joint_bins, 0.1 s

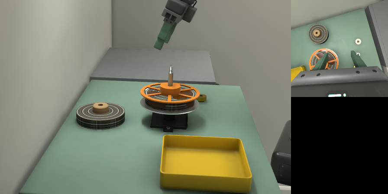R joints -30 9 100 -10 50 -155, 479 131 188, 38 6 -92, 17 -99 0, 69. Torso joints 317. Camera 45 1160 441, 40 -85 -34, -90 -43 2

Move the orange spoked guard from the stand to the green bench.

117 126 131 127 127 130 160 128
